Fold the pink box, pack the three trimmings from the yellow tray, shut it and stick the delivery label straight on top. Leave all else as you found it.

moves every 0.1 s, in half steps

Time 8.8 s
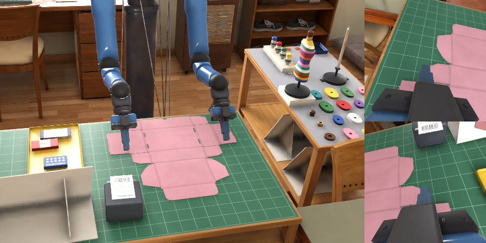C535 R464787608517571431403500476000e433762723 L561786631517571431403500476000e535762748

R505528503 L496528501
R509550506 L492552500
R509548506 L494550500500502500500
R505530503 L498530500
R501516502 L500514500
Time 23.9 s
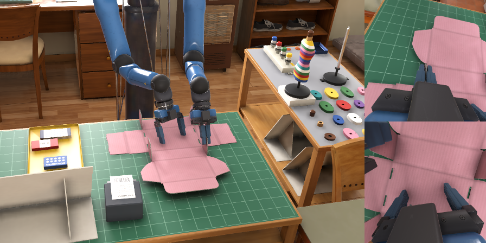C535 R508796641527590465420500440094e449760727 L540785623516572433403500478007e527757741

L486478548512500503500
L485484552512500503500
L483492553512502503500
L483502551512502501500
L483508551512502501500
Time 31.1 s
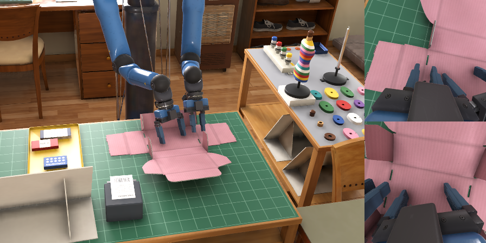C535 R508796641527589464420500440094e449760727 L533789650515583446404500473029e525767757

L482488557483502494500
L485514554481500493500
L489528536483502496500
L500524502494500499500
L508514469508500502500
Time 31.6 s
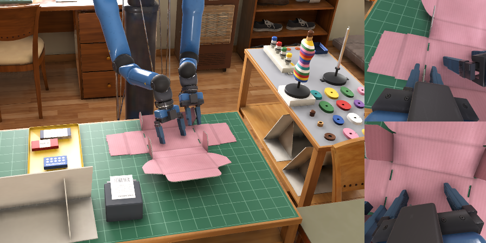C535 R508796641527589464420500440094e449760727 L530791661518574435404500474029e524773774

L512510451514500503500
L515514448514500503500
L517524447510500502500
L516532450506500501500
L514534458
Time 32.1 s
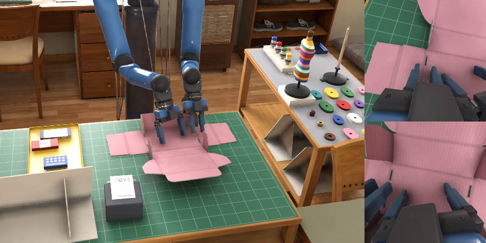C535 R508796641527589463420500440094e449760727 L533792647516581443404500473029e525767757

L510534467
L507528481
hold
hold
hold
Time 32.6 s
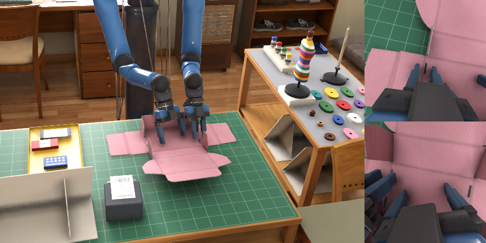C535 R508796641527589464420500440094e449760727 L535794643516581444404501473029e525765753

R483484492498504500466
R469444482493510494460
R465420469488516491460
R462422464485522492460 L499514506498500501540
R463428458483524492460 L499514506498500501540
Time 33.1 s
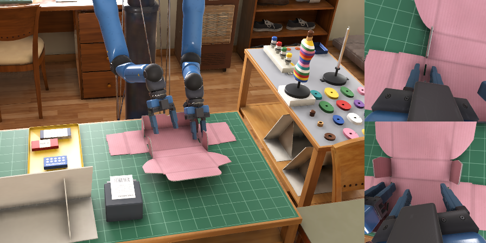C535 R500780634527583451412500452070e447761726 L535795643515582444404500473032e525765753

R463438450483524492460 L501510502496500499540
R464458438485524494460 L500510502496502499540
R467478424487520495460 L500510502498502500540
R472494413487516495466 L501510502498500500500
R477506410488514497500 L500510502
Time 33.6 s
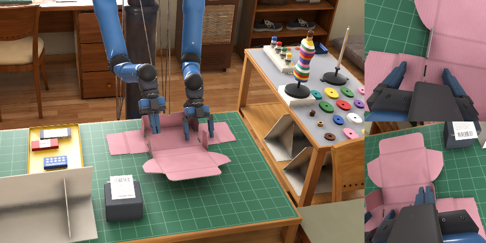C535 R491772614520575437405500470000e446756719 L535795643516581444404500474094e525766754

R484518422492510498500 L499514504500500500500
R490530442494506499500 L499516506502500500500
R495542464496504499500 L499518506504500501500
R500548484 L499520506504500501500
R501534504 L498520508504500501500
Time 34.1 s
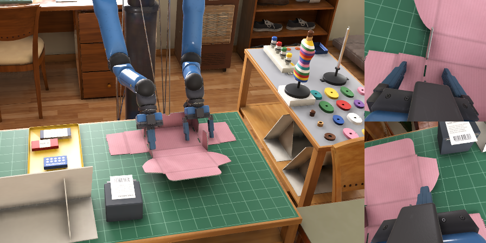C535 R489781603518572433403500474000e446752713 L535795643515582445404500474094e525765753

R497512522
R492490531
R491480537504500501500
R489482543512500503500
R489488545519500505500
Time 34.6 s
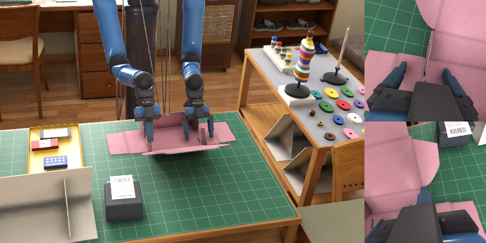C535 R486777613517576437403501474000e444756719 L535795643515582445403500474093e525765753

R488496547523500506500
R488508549525500506500
R488518549525498508500
R489524545523498508500
R493522527516500504500
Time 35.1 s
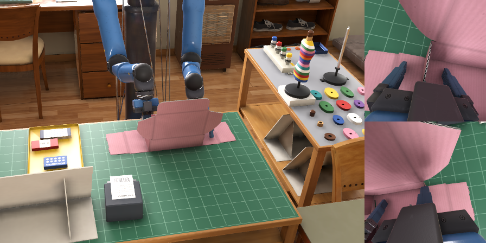C535 R483778625513587453404500474000e444757719 L535795643515582445403500474093e525765753

hold
hold
R500512498
R500512500
R500514506502502500500
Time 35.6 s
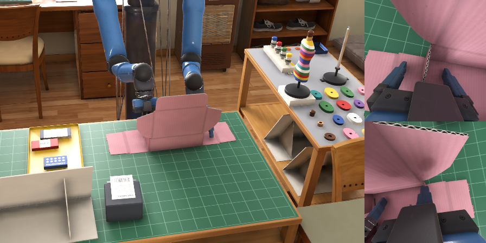C535 R483778626513588454403501474000e444757719 L535795643515582445403500474093e525765753

R499514512
R500512508
hold
hold
hold
L502510499490500498500
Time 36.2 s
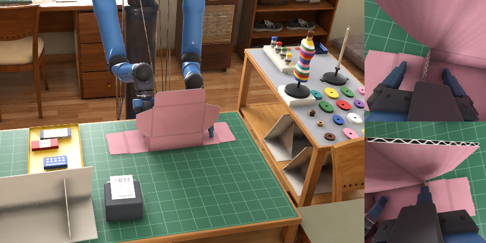C535 R483779628513588454403501475000e444758721 L535795643515582445403500474093e525765753

L503502495479500493460
L501502496483500494460
L500506500492500498460
L500506500
hold
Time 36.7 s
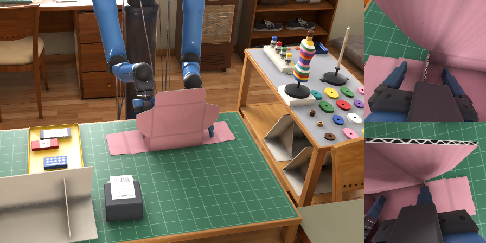C535 R483779628513588454403501475000e444758721 L535794642517575437404500474084e525767757

L500508502500500500460
L500508502500500500460
L500508502500500500460
L500508502498500500460
L500508502498500500460
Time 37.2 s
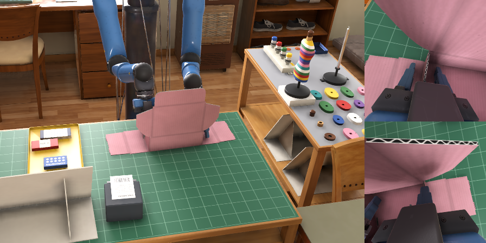C535 R483779628513588454403501475000e444758721 L535794642518575437404500474044e525767757

L500508502500500500460
L500508502500500500470
hold
hold
hold
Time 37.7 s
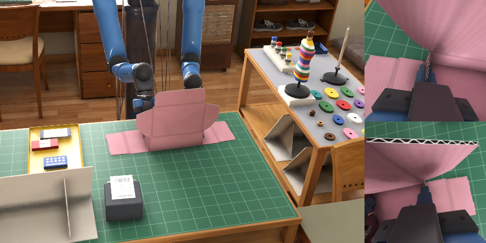C535 R483779628513588454403501475000e444758721 L536794642518576437404500473006e525767757

hold
R496504499
R479486503494500499500
R457468508490500498500
R433478506488500497500
R417502502488500497500
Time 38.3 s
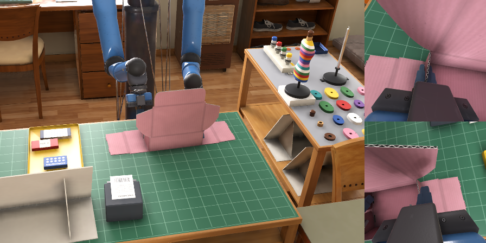C535 R474775629514585449403501475000e439762724 L536794642517576437404500473006e525767757

R412520497490500498500
R413530493492500498500
R416536490494500499500
R418538490494500499500
R418538490494500500500
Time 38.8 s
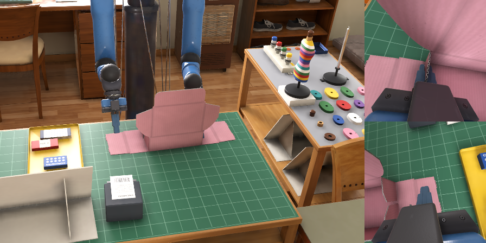C535 R450783627516581443403501474000e427768732 L535794642517576437404500473006e525767757

R422536491494502500500
R452522494
R486508499498500500500
R500500500
hold
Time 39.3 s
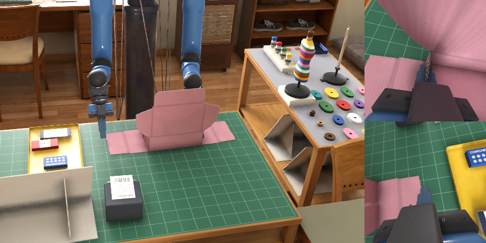C535 R440788626516579440403500475000e423769736 L535794642517576437404500473006e525767757

hold
hold
R500520498502498500500
R501538496
R502540499500498500500
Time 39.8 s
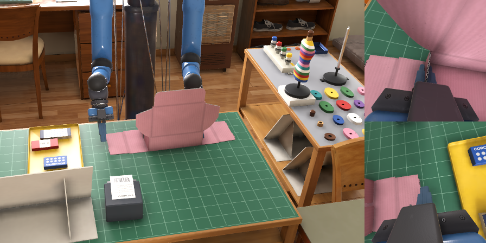C535 R440793626516579441404500474000e423770736 L535794642517576437404500473006e525767757

R506530500
R512516503
R516504504
R512500503
R506498501
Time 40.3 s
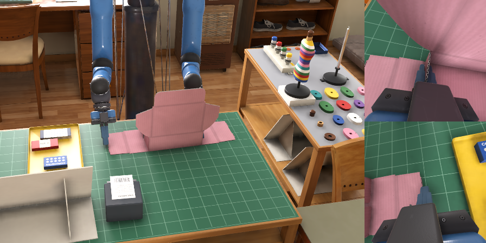C535 R442796626516579441404500474000e424770738 L535794642517576437404500473006e525767757

R506488501
R508478502
R512470501
R516464502
R520458503
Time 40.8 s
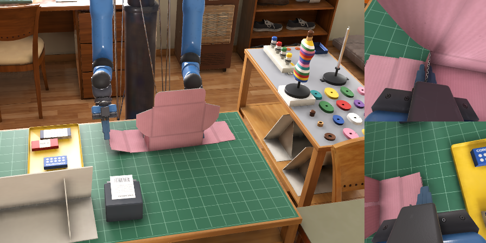C535 R443788627516579441404499474000e425770736 L536794642518576437404500473006e525767757

R525454506
R533452508
R530458505
R495494495
R456536485
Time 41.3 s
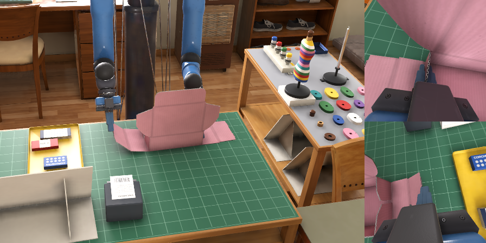C535 R445781627516579441404500473000e426768733 L536794642518576437404500473006e525767757

R452568486
R469576492
R488550497
R498516500
hold
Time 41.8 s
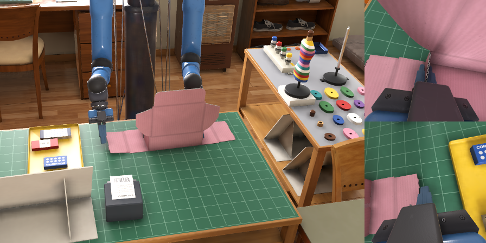C535 R440794626517579441404500473000e423770737 L535794642517576437404500473006e525767757

hold
hold
R503508505
R505514512500502502500
R512510511
R517498506500502498500
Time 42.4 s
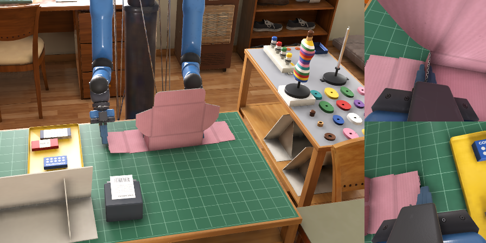C535 R441796628516579440403499474000e424771739 L535794642517576437404500473006e525767757

R516482502506500485500
R516468502510498469500
R518466502509500463500
R522468503509500463500
R524470504509500463500
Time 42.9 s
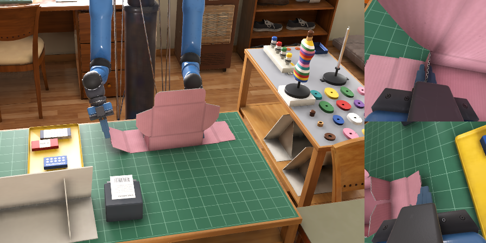C535 R444788628534577446406525475000e422769736 L536794642518576437404500473006e525767757

R524472504509498463500
R526474504510498461500
R526472504512500462500
R529470507511500464500
R533468506509500465540
